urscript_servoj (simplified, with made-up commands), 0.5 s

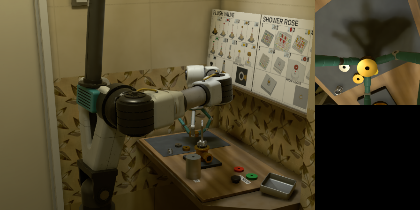R joints 97 -11 -95 52 -86 86 -49, 564 229 40, -1 0 -100, 36 -93 0, 35, tips 0 -24 167, 21 12 167, -21 12 167. Torso joints 268. Camera -503 -1278 727, 49 83 -27, 86 -51 -2
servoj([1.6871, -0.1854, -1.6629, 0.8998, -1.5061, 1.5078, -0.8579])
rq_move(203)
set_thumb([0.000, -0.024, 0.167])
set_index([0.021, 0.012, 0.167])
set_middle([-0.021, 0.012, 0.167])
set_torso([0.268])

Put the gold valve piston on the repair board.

servoj([1.6290, -0.2243, -1.6928, 0.8310, -1.5365, 1.4529, -0.8838])
rq_move(225)
set_thumb([0.000, -0.018, 0.164])
set_index([0.013, 0.007, 0.163])
set_middle([-0.014, 0.007, 0.163])
